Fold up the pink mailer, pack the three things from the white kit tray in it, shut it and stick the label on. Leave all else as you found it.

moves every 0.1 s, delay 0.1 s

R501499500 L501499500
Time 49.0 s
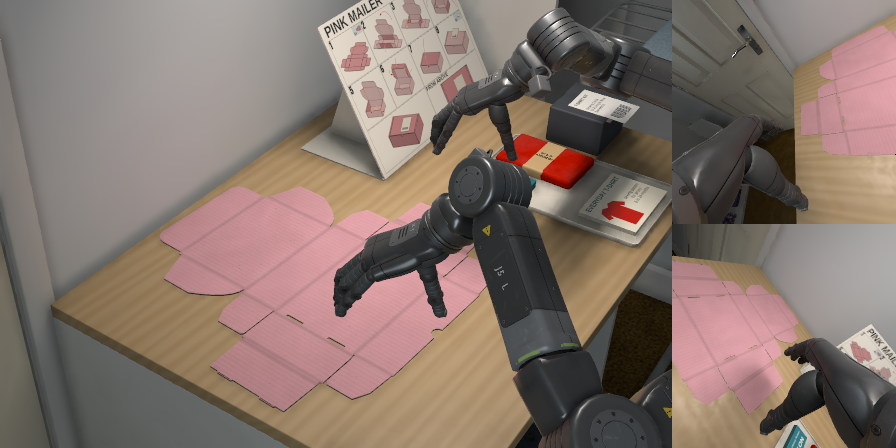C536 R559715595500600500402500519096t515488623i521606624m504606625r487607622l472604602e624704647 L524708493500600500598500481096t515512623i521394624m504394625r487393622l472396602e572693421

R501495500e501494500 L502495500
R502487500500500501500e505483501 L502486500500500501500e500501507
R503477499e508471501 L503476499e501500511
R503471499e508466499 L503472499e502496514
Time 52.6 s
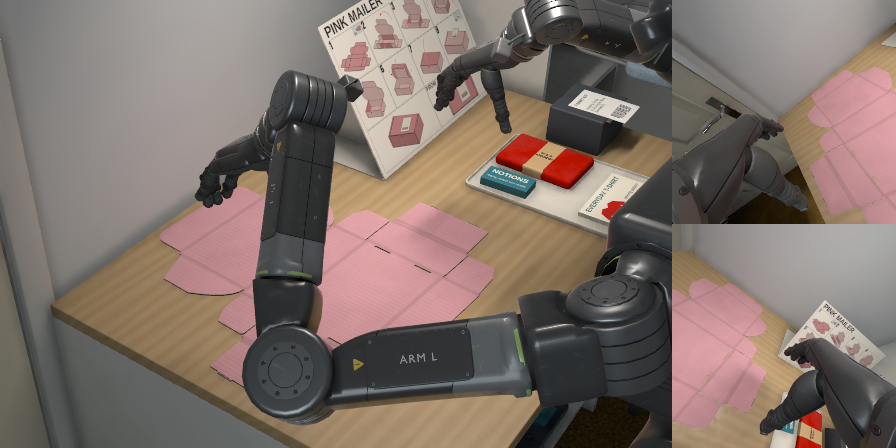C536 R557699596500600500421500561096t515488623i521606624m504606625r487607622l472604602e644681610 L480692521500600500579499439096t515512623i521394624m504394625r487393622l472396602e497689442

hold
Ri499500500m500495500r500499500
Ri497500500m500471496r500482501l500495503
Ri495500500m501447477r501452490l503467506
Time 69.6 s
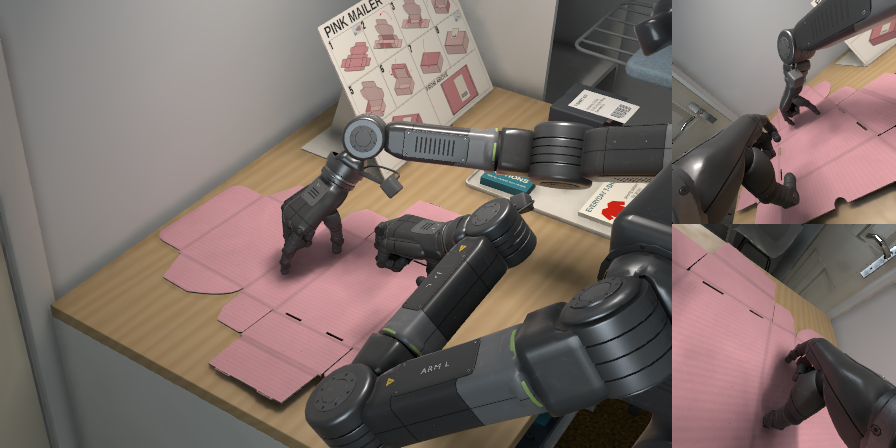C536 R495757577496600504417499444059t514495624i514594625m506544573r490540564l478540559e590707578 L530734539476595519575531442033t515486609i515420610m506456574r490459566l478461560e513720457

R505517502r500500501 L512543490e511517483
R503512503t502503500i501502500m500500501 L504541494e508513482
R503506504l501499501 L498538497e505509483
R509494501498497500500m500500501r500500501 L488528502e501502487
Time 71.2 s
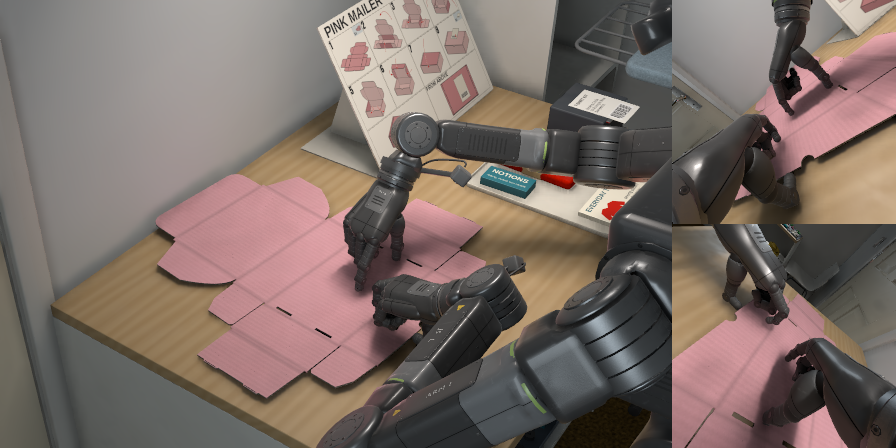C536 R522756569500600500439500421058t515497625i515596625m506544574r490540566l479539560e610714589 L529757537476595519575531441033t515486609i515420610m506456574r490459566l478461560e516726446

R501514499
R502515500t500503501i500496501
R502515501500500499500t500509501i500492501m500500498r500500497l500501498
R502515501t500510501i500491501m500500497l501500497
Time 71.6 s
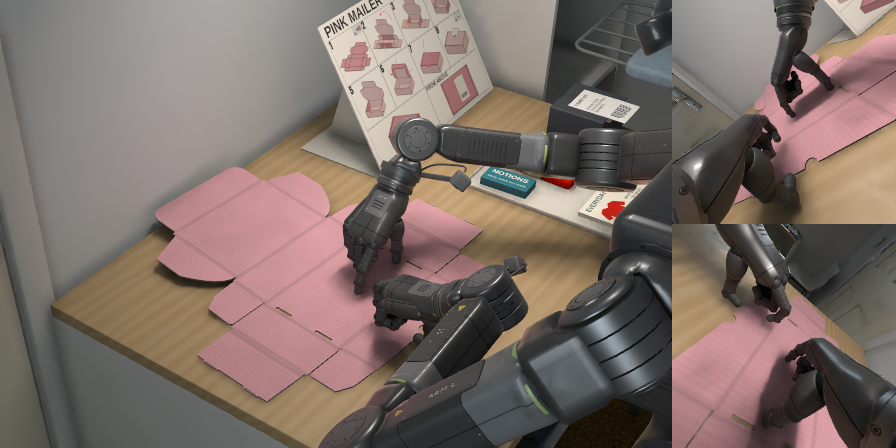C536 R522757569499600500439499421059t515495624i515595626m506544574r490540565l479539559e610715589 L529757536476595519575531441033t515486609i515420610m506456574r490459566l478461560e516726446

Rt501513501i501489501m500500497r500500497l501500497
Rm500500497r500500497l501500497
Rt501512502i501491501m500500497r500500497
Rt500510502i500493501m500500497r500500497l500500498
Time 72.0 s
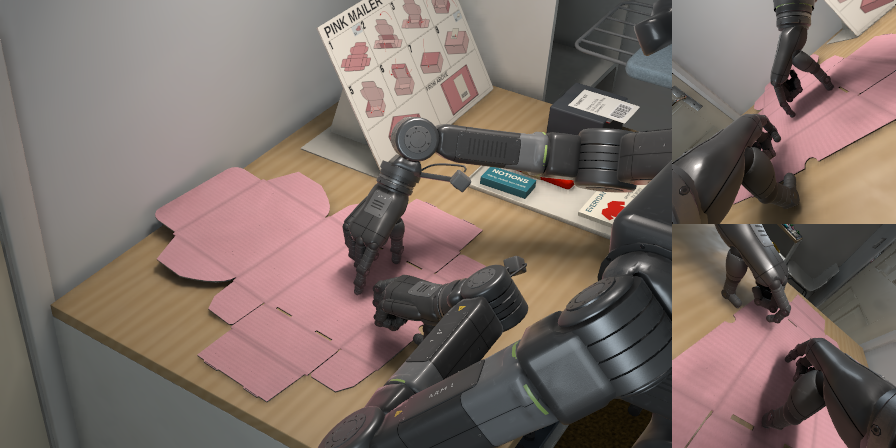C536 R522757569499600500439499421060t515495624i515595625m506544570r490540562l479539556e610715589 L529757536476595519575531441033t515486609i515420610m506456574r490459566l478461560e516726446

Rt500508501i500495501m500500497r500500497l500500498 L499500501
Rt500507501i500496501m500500497r500501498l500501499
Rt500508501i500495501m500500499
Rr499502500l500501500
hold
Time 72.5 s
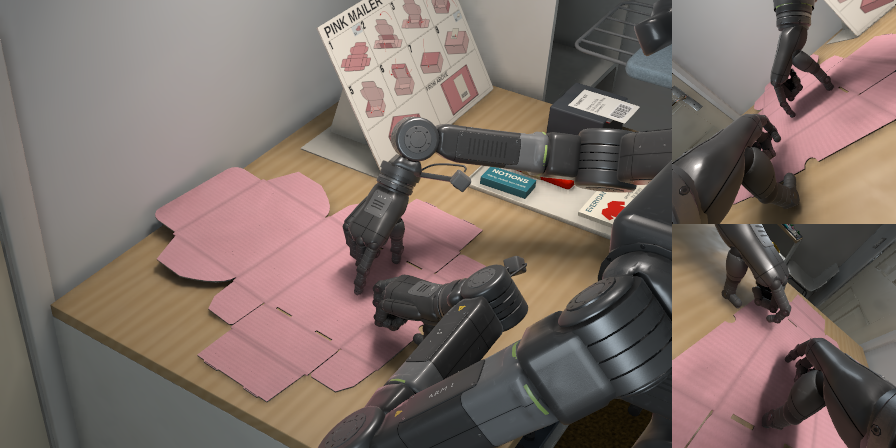C536 R522757569499600500439499421060t515495624i514595626m506544566r490541559l479540554e610715589 L529757536476595519575531441033t515486609i515420610m506456574r490459566l478461560e516726446

hold
L503497497
L507494493
L508493493498500499500
L506495496497501497500
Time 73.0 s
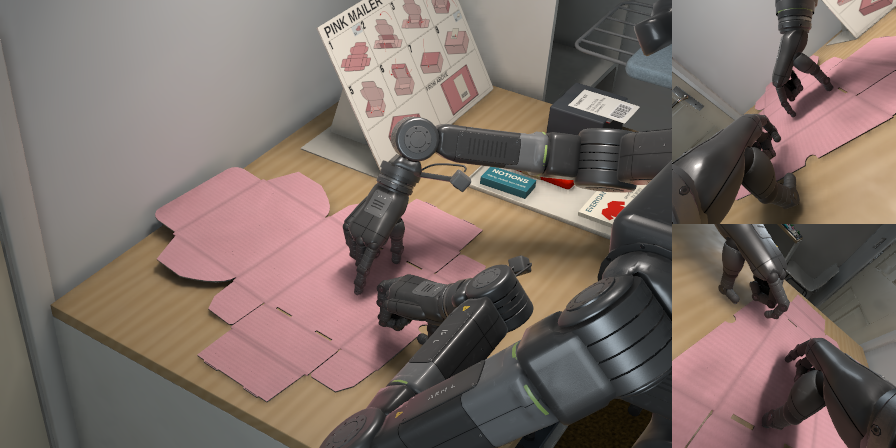C536 R522757569499600500439499421060t515495624i514595626m506544566r490542559l479541554e610715589 L531756535476595519575531441033t515486609i515420610m506456574r490459566l478461560e516727446

L500499501494502493500
L496503505492503491500
L495503505494502493500
hold
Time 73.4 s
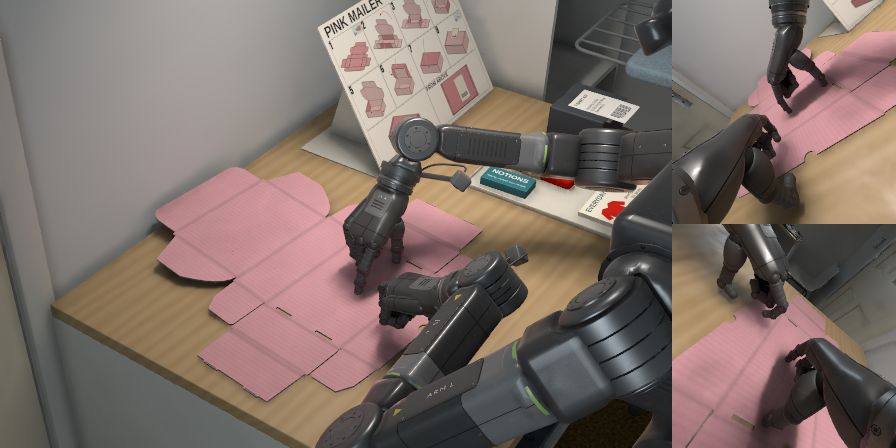C536 R522757569499600500439499421060t515495624i514595626m506544566r490542559l479541554e610715589 L532756535485598512575519437033t515486609i515420610m506456574r490459566l478461560e516726447

hold
hold
L497505502502500502500
L495509504504500504500
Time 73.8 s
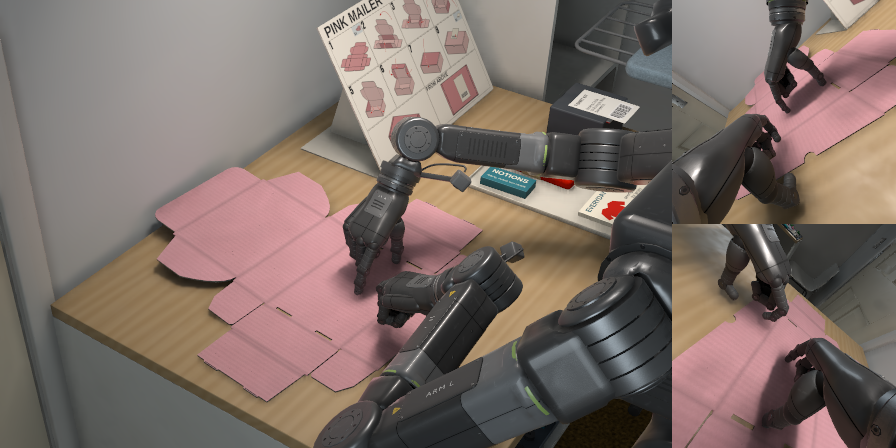C536 R522757569499600500439499421060t515495624i514595626m506544566r490542559l479541554e610715589 L531756535486598511576518437033t515486609i515420610m506456574r490459566l478461560e515725447

L494510506504500504500e500500497
L493506507502500503500
L492502507
L492500507
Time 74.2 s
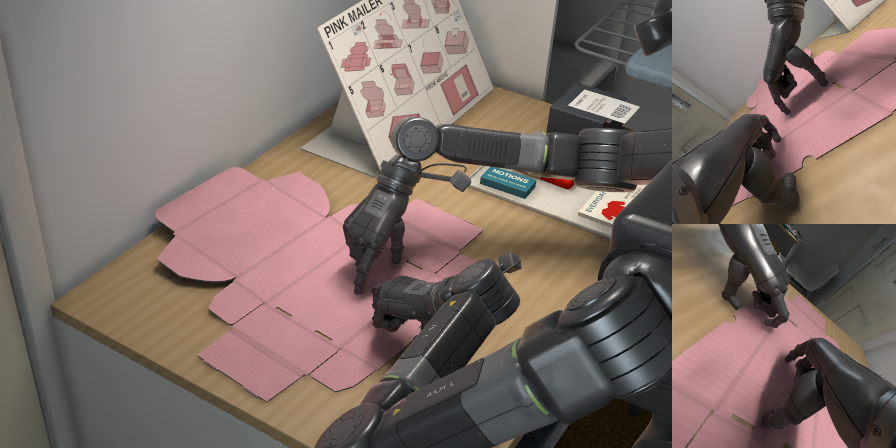C536 R522757569499600500439499421060t515495624i514595626m506544566r490542559l479541554e610715589 L529759537481597515574524438033t515486609i515420610m506456574r490459566l478461560e515725446

L494500505
L495501504501500500500
hold
hold
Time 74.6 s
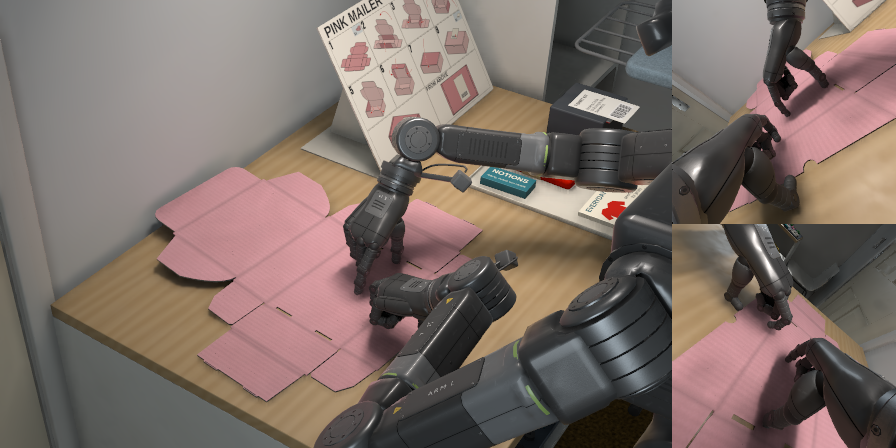C536 R522757569499600500439499421060t514495624i514595625m506544566r490542559l479541554e610715588 L528758538482597515574524437036t515489610i515420610m506456574r490459566l478461560e515725447

L495495503504500505500t501497499
L495489503507500508500t501496499
L496484504506500507500
L495482505t501495498
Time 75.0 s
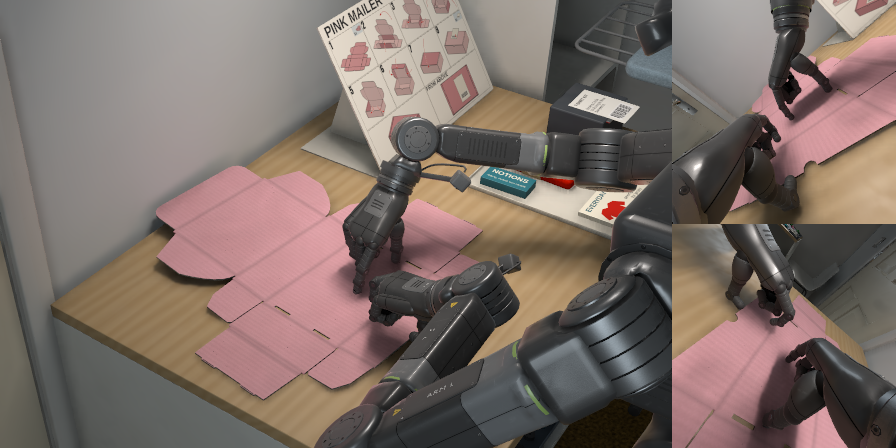C536 R522757569499600500439499421060t514495624i513595625m506544566r490542559l479541554e610715588 L527756538476595520572532439036t515489610i515420610m506456574r490459566l478461560e515725446

L492478508501499500500
L489476510499499498500e491488511
L486478513498500498500t500501500
L481481516
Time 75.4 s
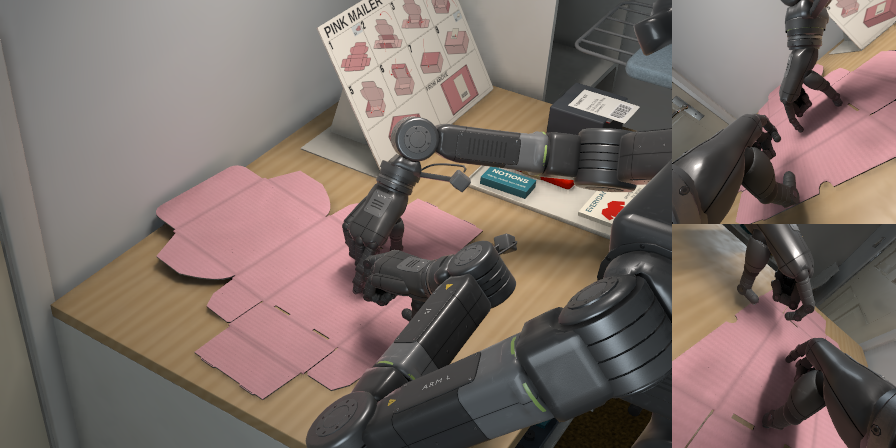C536 R521757569499600500439499421060t514495624i513595625m506544566r490542559l479541554e610715589 L525748541476595521573532439031t516485609i515420610m506456574r490459566l478461560e513723449

L478488519
L476495520
L473503519498500498500
L470508518497500496500e495490506
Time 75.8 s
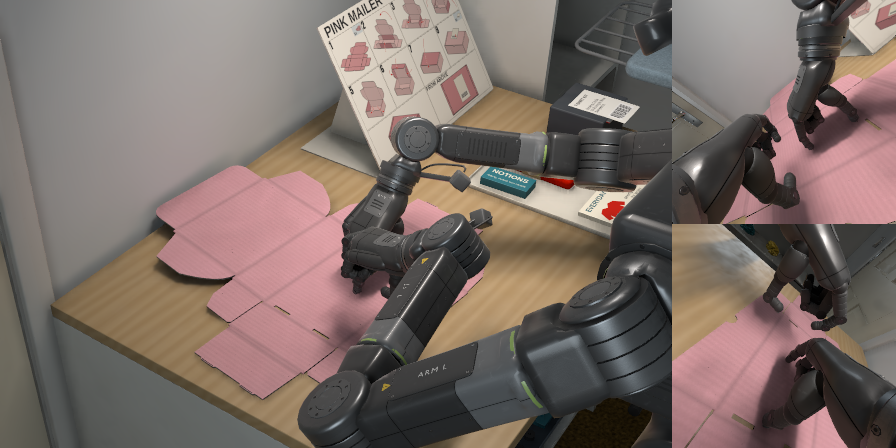C536 R521757569499600500439499421060t514495624i513595625m506544566r490542559l479541554e610715589 L516744548476595519573531439033t516486609i515420610m506456574r490459566l478461560e511719453

L473513516496500495500
L478514515497500496500
L488510510
L496503503
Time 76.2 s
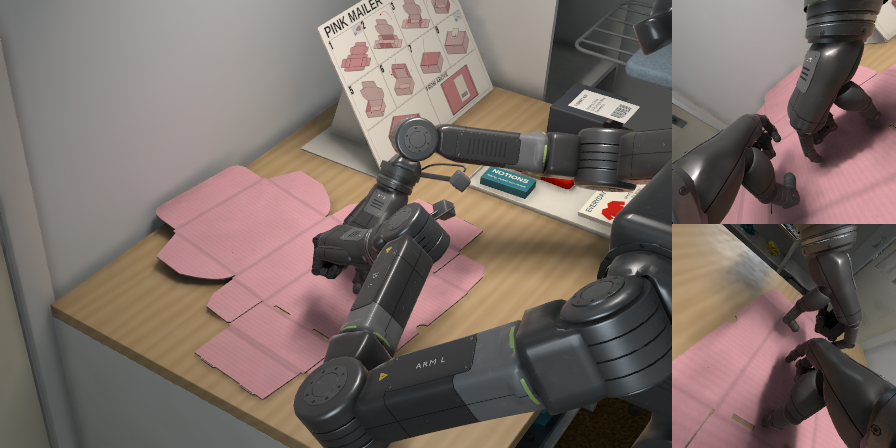C536 R521757569499600500439499421060t515495624i513595625m506544566r490542559l479541554e610715589 L506749554482597515575523437033t516486609i515420610m506456574r490459566l478461560e510716455

L510492492502500502500
L520484482503500503500t499503504i499498504
L522482473503500504500t499507510i499492512
L517484468502500503500t500511514i500487514e495499479
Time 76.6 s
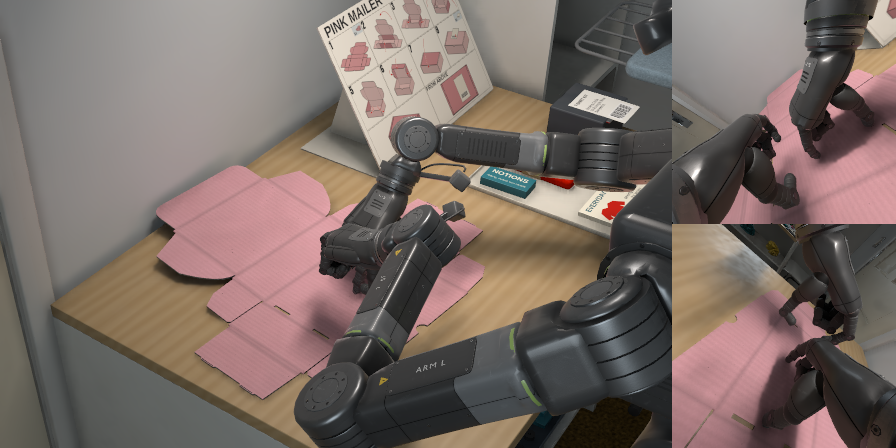C536 R521757569499600500439499421060t515495624i513595625m506544566r490542559l479541554e610715589 L511745550480596517574527438036t515488611i515418613m506456574r490459566l478461560e510717454

L508483464501500502500t501512511i501491510e492494472
L500481463t503508506i501495504e491490469
L497486474t501503501i500498501e494492477
Lt500502500i500498500e497497490
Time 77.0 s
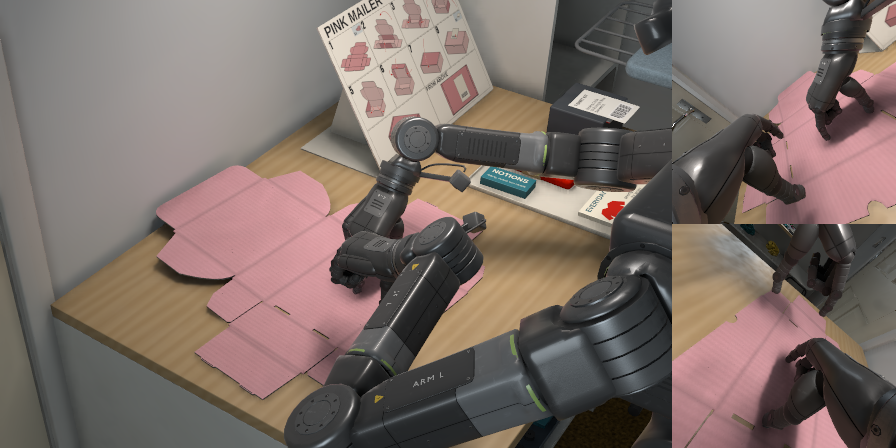C536 R521757569499600500439499421060t515495624i513595625m506544566r490542559l479541554e610715588 L513738536477595519573530439055t517501625i515406626m506456574r490459566l478461560e507715444

Lt498501500
L499500501500500500500
hold
hold
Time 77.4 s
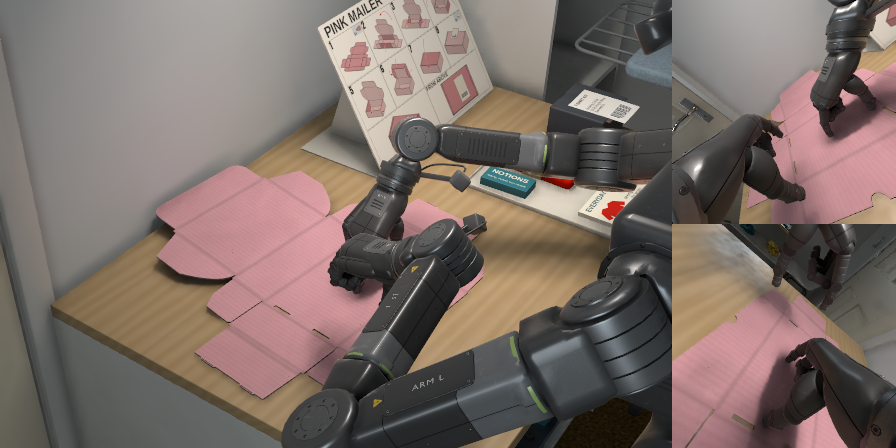C536 R521757569499600500439499421060t514495624i513595625m506544566r490542559l479541554e610715589 L513737535477595519573530438057t515502625i515404625m506456574r490459566l478461560e507714441

R507514497 L508503498t500496500i500505500
R511512495 L517507495500499500500t500493497i500511492
R514511492 L522509493t500490491i500511489
R515508492 L522508493501499501500t500489485i500505492
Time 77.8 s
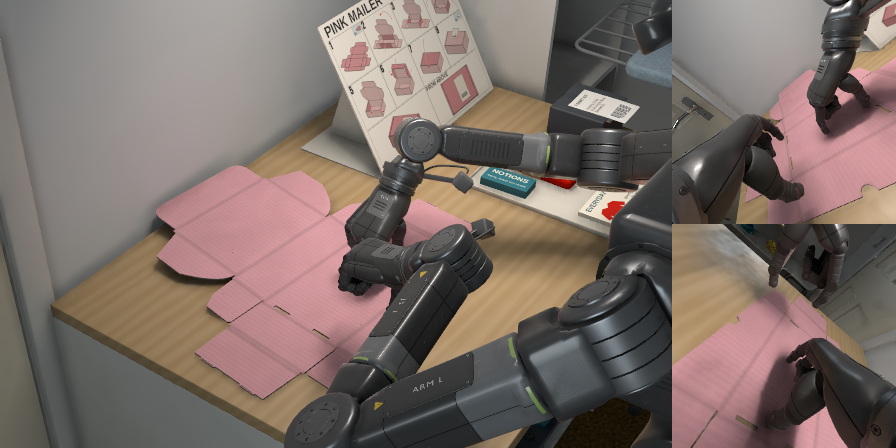C536 R523757568498600500438499421059t509496624i511595625m506544566r490542559l479541554e612715589 L517739534477595519573530439046t515496623i515414622m506456574r490459566l478461560e508716441

R508497495 L523507492501499501500t500497494i500503492e506509504
R496486501 L523507491t500497493i500503495
R477480510500501500500i502496501 L522507491500499500500t500496498i500504497m500500499r500500499
R463480515500503500500t501496499i501505499m500499507r500497504l501498504 L522507492500499500500t500498496i500501499m500501500r499500500
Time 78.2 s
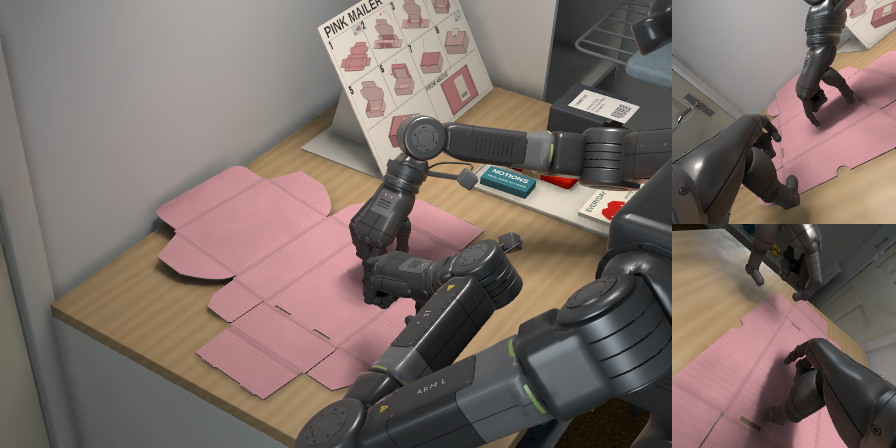C536 R523754568500600500439500421050t514502625i514590626m506544566r490542559l479541554e613715590 L526742531476595520574531440035t515488612i515419611m506456574r490459566l478461560e511720443

R461488513501509501500 L522507492500499501500i500500499m500500501
R476495507501509501500m500500506r500498504l501498503 L515505494t500501499m500500501
Rl500500502
Rr500500502 Lr501500500
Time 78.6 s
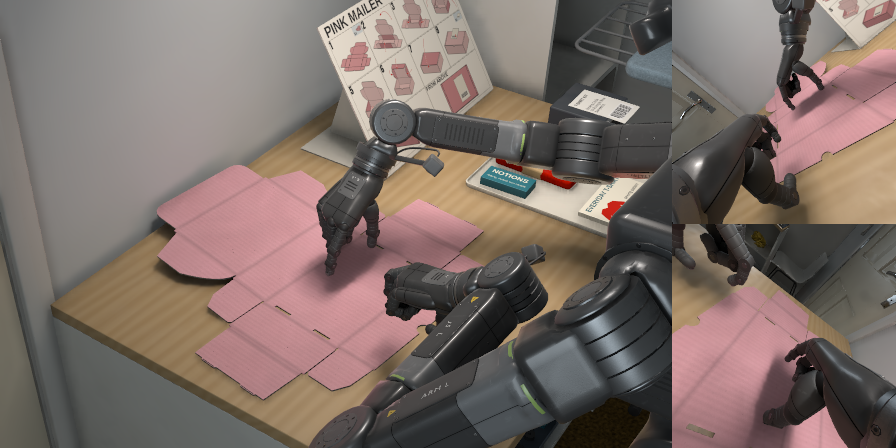C536 R511750572499600501432500427057t515498624i515596625m506543574r490539564l479538558e602710587 L533745528475595520574532441034t515487610i515420610m506457575r489460566l478461560e514725445

R501499499500500501500r500501501
Rr500501501l500501501
R500499500500500500500r500501501
R497499501500503500500l500500501 L504500498
R492500501501506501500 L508502497
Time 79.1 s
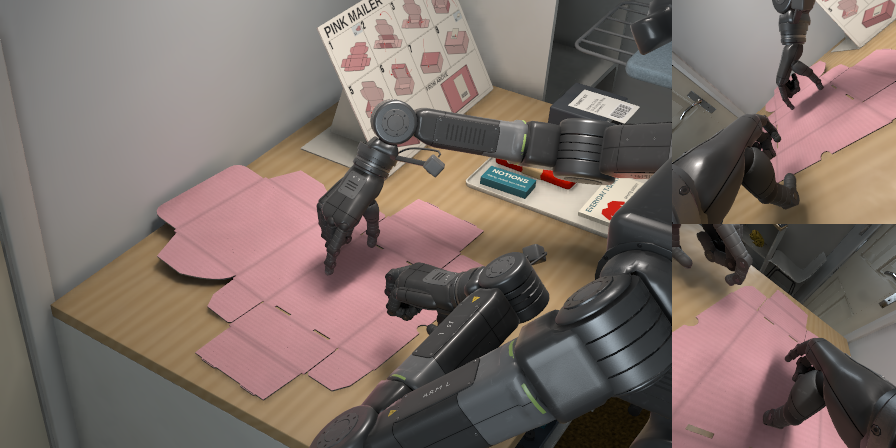C536 R511750572499600501432500427057t515498624i515596625m506543574r490540565l479539559e602710587 L533745528475595519574532441034t515487610i515420610m506457575r490460566l478461560e514724445

R483500502501511502500r500500501 L513506495501499500500
R476501504502515503500 L517509494
R476507506502514503500 L516513496501499501500
R482515508501509502500 L511518500502500502500
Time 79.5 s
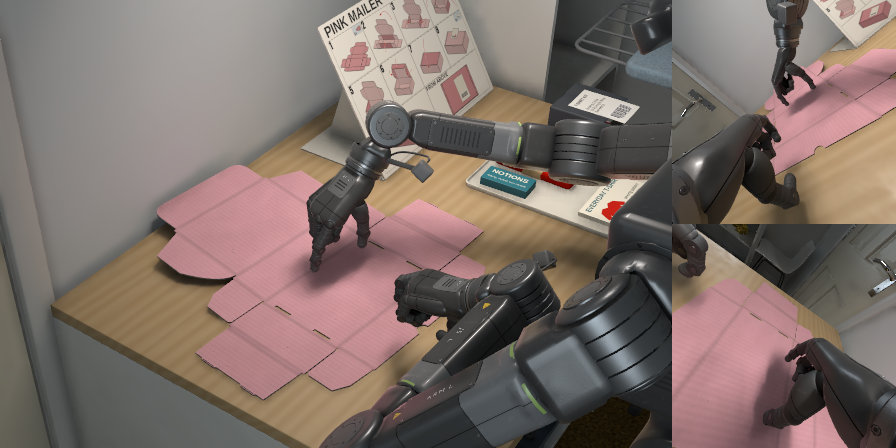C536 R505750573497600502422499437057t515498624i515596625m506543574r490540566l478539560e599710585 L537747527474595520575533442034t515487610i515420610m506457575r490460566l478461560e517727445

R490519506 L506522503502500503500e506506498
R496518503 L505523503502500503500e505505498
R500512500 L504516502
R502508500 L503507500501500501500
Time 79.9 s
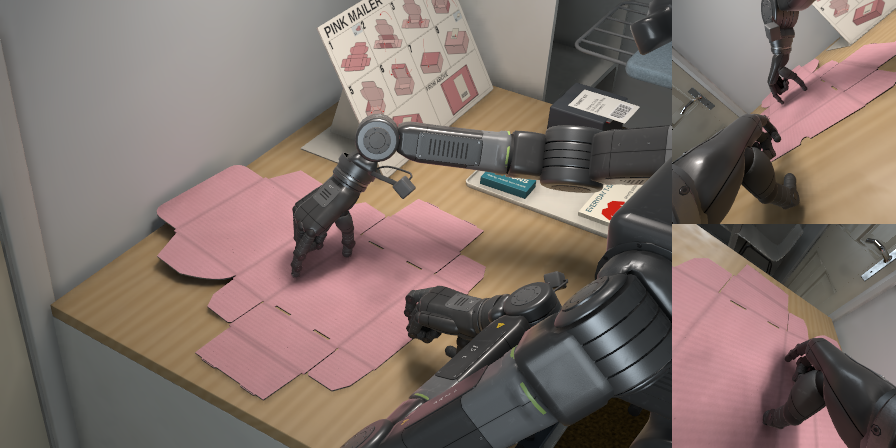C536 R499756575496600503417498444058t515497624i515596625m506543574r490540566l478539560e596710581 L540755528471593522574536443034t515487610i515420610m506457575r490460566l478461560e520730445

Rt500502501
hold
Rt501503501
hold
Rt500504501
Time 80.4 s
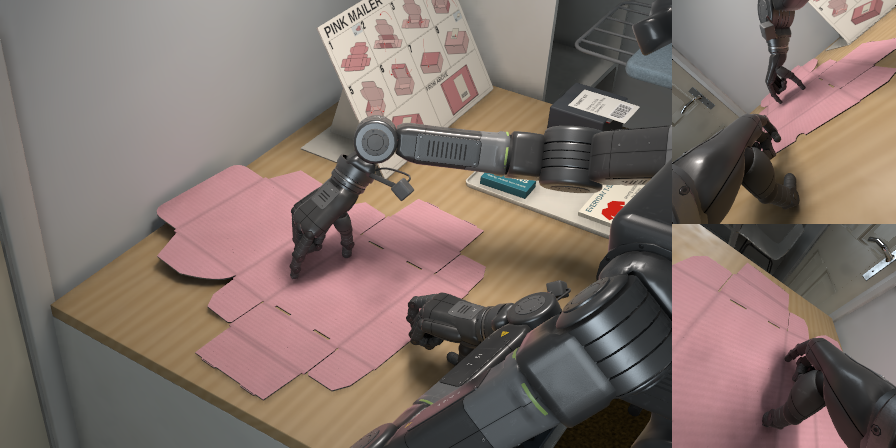C536 R499756575496600504417499444058t515496624i515596625m506543574r490540566l478539560e595710581 L541757527470593523573538443034t515487610i515420610m506457575r490460566l478461560e520731444

hold
L501499500
Rt500504501
Rt500505500i499500500
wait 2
R502494501t501505501 L500496501
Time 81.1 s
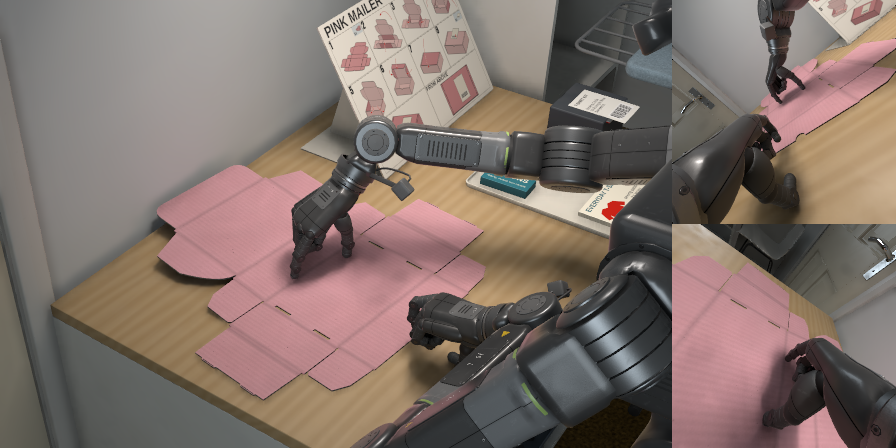C536 R499756575496600504417499444058t515496624i515596625m506543574r490540566l478539560e595710581 L541757527470593523573538443034t515487610i515420610m506457575r490460566l478461560e520731444

R502482501t501506501 L500494500
R501480500499500501500t501503501 L500494500
Rt500498500
Ri501500500
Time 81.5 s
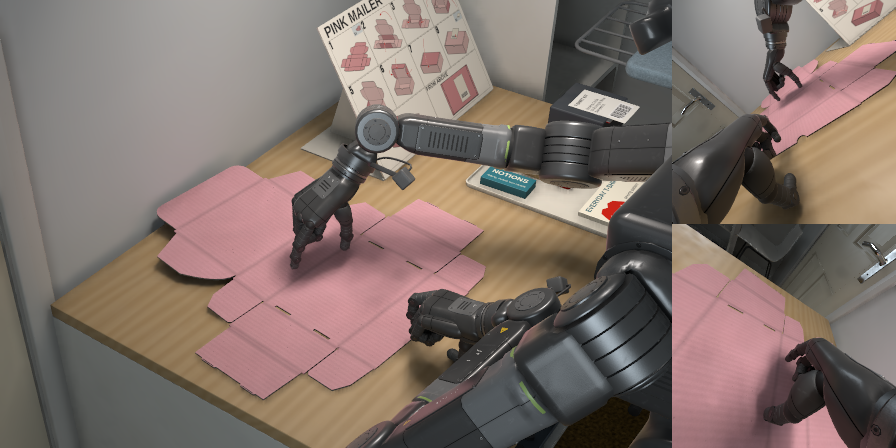C536 R499752576496600503417499444053t515501625i514596625m506543574r490540566l478539560e596709582 L541755528470593523573537443034t515487610i515420610m506457575r490460566l478461560e520731445

Rt500497499
hold
Rt500499500
hold
hold
L501500499
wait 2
